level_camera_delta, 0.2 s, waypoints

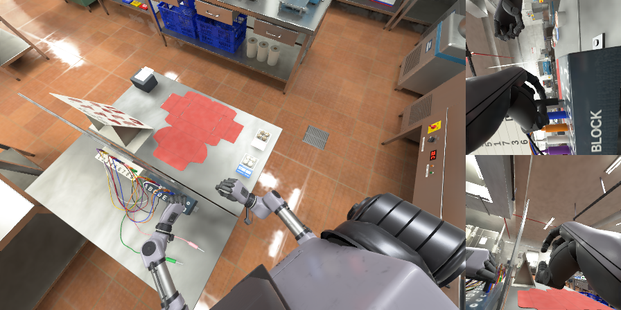R -70 686 107, -93 28 24, -16 -89 42, 8, tips 15 30 108, 22 63 109, 5 43 74, -11 40 66, -27 38 60. L -276 763 91, -35 42 84, -84 26 -48, 1, tips 14 -35 107, 22 -56 109, 5 -45 62, -12 -43 56, -28 -41 51. Base. Head -34 69. Camera 861, 0 93 36, 100 0 0

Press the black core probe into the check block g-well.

R501500500500500500501t500500500i500500500m500500500r500501500l500501499 L501507499500500500499t505485492i499513492m500500500r500500500l500500500 B500500500
